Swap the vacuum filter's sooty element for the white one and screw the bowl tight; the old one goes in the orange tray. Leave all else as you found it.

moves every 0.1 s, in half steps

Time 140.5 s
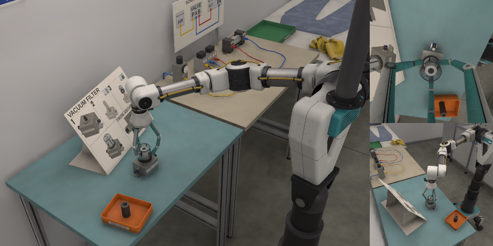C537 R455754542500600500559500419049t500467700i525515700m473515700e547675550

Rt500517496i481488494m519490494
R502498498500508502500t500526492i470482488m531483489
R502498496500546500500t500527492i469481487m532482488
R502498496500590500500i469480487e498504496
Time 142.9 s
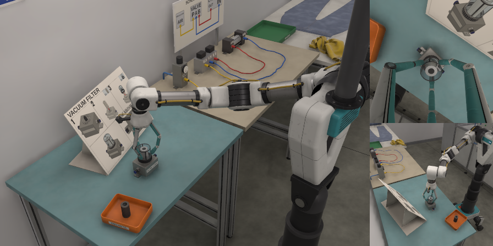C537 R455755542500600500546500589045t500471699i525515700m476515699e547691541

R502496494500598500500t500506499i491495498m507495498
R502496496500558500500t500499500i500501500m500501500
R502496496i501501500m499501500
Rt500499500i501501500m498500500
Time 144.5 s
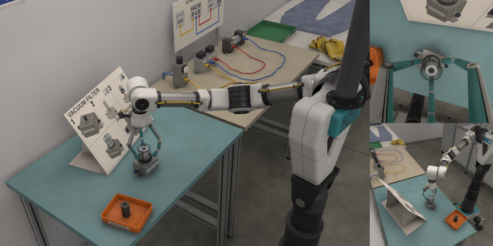C537 R455755542500600500565500576061t500463699i532519699m469518699e547692539

R502498498500370500500e500476522
R500496498500360500500
R500496498500358500500
R500496496500358500500
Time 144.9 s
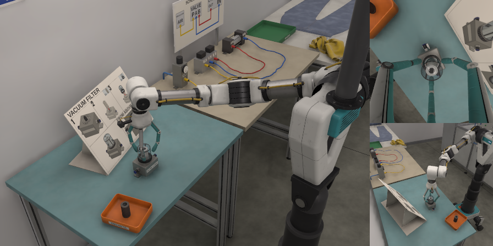C537 R455754542500600500500500600061t500463699i532519699m469518699e547689542

R502498496500358500500e499474518
R502498498500358500500
R502498500500358500500
R502498498500358500500
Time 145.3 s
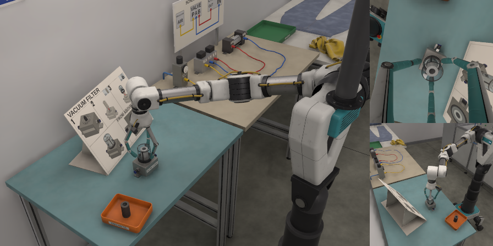C537 R455755542500600500426500567061t500463699i532519699m469518699e547685546

R502498498500358500500
R502498496500360500500e499478510
R500498498500360500500
R500496498500358500500
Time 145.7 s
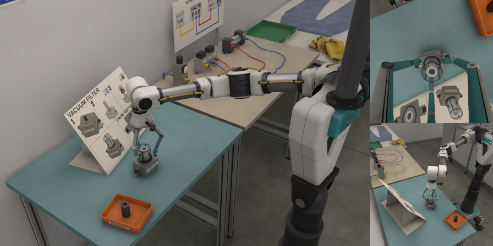C537 R455755542500600500400500490061t500463699i532519699m469518699e547682548

R500498498500358500500
R502498496500358500500e496480504
R502498496500358500500
R502498496500358500500
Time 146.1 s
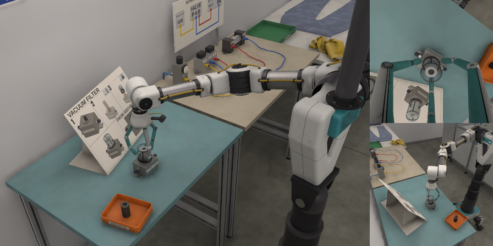C537 R455755542500600500441500419061t500463699i532519699m469518699e547679549

R502496498500358500500
R500498498500358500500
R500498498500358500500e498482500
R500498496502358502500t500502500i498499500m502499500
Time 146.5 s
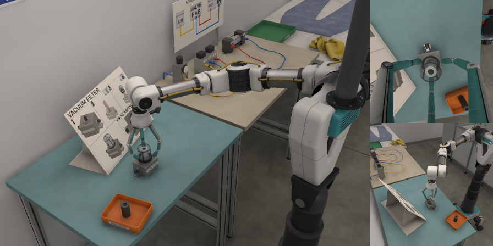C537 R455755542500600500531500405061t500463699i532519699m469518699e547676550

R502496496502358502500t500504500i496498500m504498500
R502498496500366500500
R502498498500404500500t500504500i496498500m504498500
Rt500504500i496498500m504497500
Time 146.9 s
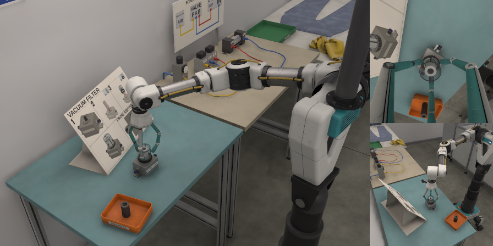C537 R455754542500600500585500447051t500467699i528516699m473516699e547674550

Rt500499500i496498500
Ri496498500m499500500
Ri496498500
R502498496500508500500i500499500m501500500
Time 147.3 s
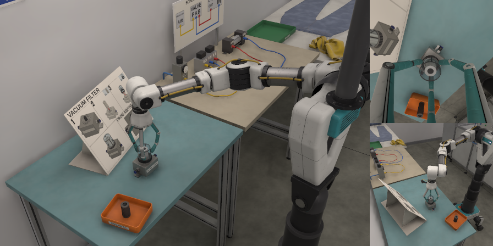C537 R455754542500600500587500450050t500466699i525515699m473515699e547674551

R500498496500546500500t500509498i489493497m513493497e496498494
R500498496500590500500t500519495i478487492m524486492
R500498498500624500500t500525493i468483488m531481488
R502498498500636500500
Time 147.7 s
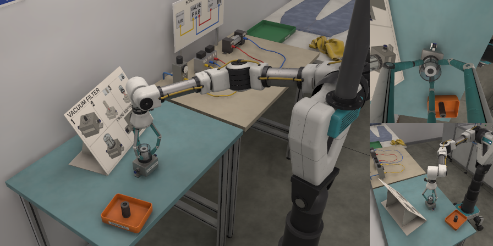C537 R455755542500600500551500414045t500469698i524513699m476515699e547675551

R502498498500640500500e497510492
R502498498500642500500m530480488
R502498500500642498500
R502498500500642500500
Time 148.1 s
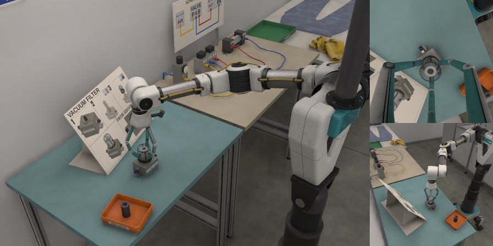C537 R455755541500600500471500404045t500469698i523513699m476516699e547677550

R502498500500642500500
R504498500500642500500e500512494
R504498500500642498500
R506498500500642498500
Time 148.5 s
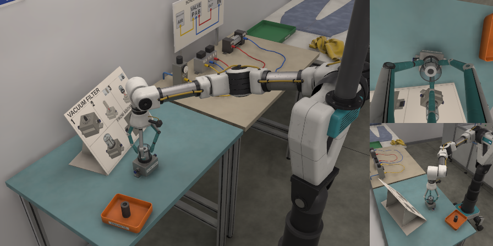C537 R454755541499600500415499448045t500470698i523514699m476516699e547680549

R506498500500642498500t500521495i469483488m529478488
R506498500500640500500
R506498500500640500500e499516488
R508498497500640500500
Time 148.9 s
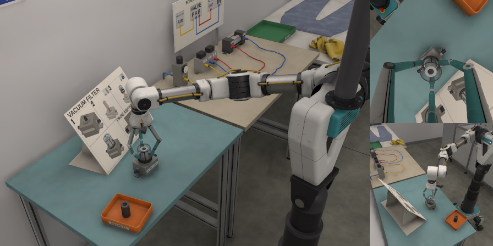C537 R454755542499600500404499528045t500470698i523514699m476516699e547683547

R508496497500642498500
R508498497498642498500
R508498497498642500500e497520484
R508498495500642500500e497518482
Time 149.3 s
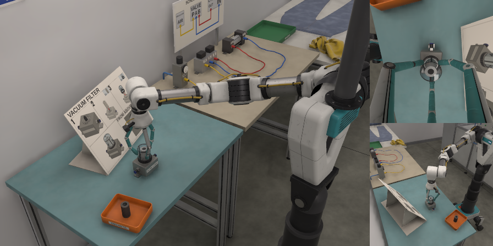C537 R454755542499600500466500594045t500470698i524514699m476516699e547687545

R508496495500640500500i468484488m529477488e495516482
R506496496500640498500
R506498496498640500500
R506498494498634500500t500516496i476488492m522483492
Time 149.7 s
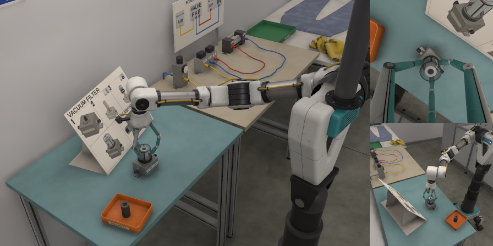C537 R454755542500600500546500589045t500469698i524514699m476515699e547690541

R506496494500600500500t500506499i492496498m508495498
R504496494500558500500t500500499i501500500m500501500
R504496494t500499500i501501500m499501500
R504498494500506500500t500499500i500502500m498500500
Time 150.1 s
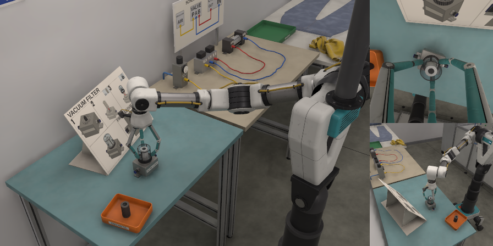C537 R455755542499600500574500567049t500468698i527514699m476518699e547693539

Rt500498500i500502500m497500500
Rt500497500i501503500m496501500
Rm497502500
R500498498500492500500t500499500
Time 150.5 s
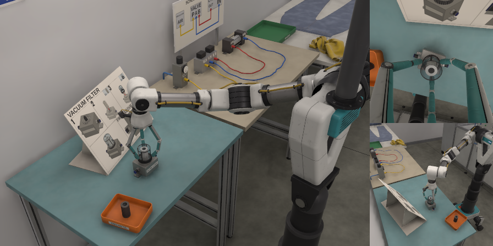C537 R455755542500600500574500567056t500465698i529517699m472519699e547693539

R500498498500456500500t500501500i501500500m499501500e497484510
R500496498500412500500t500500501i503501500m497500500
R502496498502380500500t500499501
R502496498500368500500
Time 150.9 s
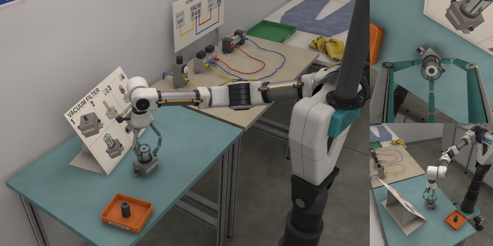C537 R455755542500600500533500594059t500464699i531518699m469519699e547690541

R502498496500364500500
R500498498500364500500t500499500e499474518
R500498498500364500500
R502498500500364500500
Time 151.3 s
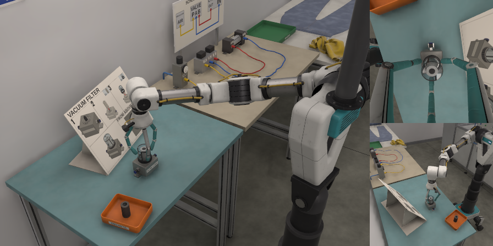C537 R455755542500600500464500593060t500463699i531518699m469519699e547687544

R502498496500364500500
R502498496500362500500e499476512
R500496496500364500500
R502498498500364500500
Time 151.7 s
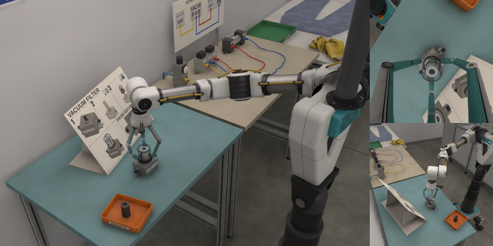C537 R455755542500600500408500538060t500463699i531518699m469519699e547683547

R502498498500364500500
R502498498500362500500
R500498498500362500500e498478504
R502498496500364500500
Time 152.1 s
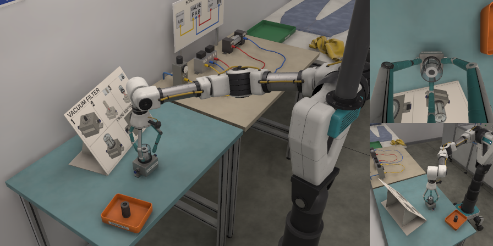C537 R455755542500600500413500451060t500463699i531518699m469519699e547681548

R500496498500364500500
R502498496500364500500
R500498498502364500500
R502498496502364500500t500502500i498499500m501499500e496484500
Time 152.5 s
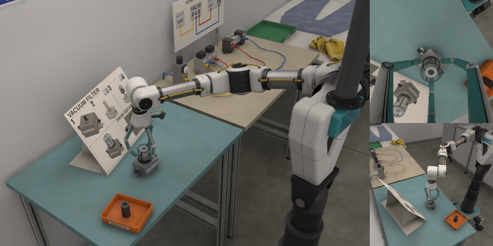C537 R455755542500600500465500406060t500463699i531518699m469519699e547678549

R502498496500364500500t500504500i496498500m503497500
R502498496500370500500i496498500
R502498498500408500500t500504500i496498500m504498500
Rt500504500i496497500m504498500
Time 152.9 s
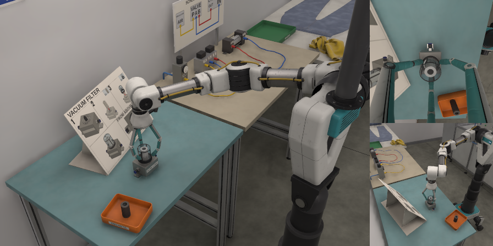C537 R455755542500600500541500409051t500468699i527516699m472516699e547676550

R500496498500484500500t500499500i496497500
Ri496498500m500501500
Ri496498500
Rt500513497i484491495m516491496
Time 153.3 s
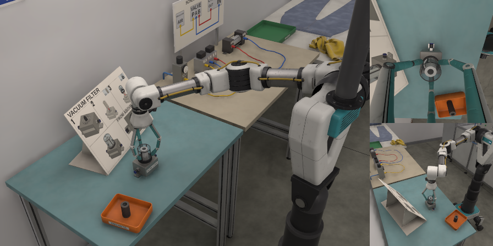C537 R455755542500600500544500410049t500467699i524514700m472516699e547676550

Rt500527492i468482487m532481488
R500498496500508502500t500537488i456475478m544474480
R500498496500544500500t500535488e500500496
R502498496500584500500t500534489
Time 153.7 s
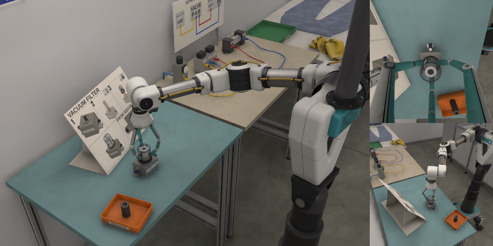C537 R455755542500600500532500405044t500471698i523513699m475516699e547676550

R502498496500616500500
R502498496500628500500m542473480
R502498498500630500500e495510492
R502498498500632500500
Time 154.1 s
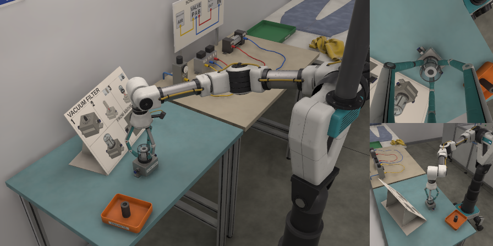C537 R455755541500600500461499408044t500471698i523513699m475516699e547678550

R502498498500632500500
R502498498500632500500
R502498500500632498500e497512486
R502498500500632498500
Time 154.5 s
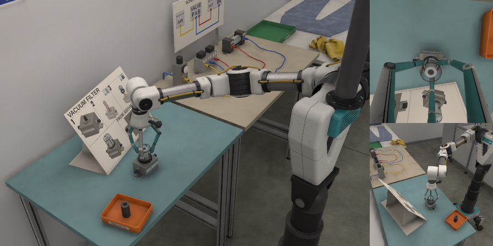C537 R455755541499600500407499462044t500471698i523514699m475517699e548680549

R504498500500632498500
R504498500500632500500
R504498500500632500500t500532490i456476479m542471480e499516488
R506498500500632500500
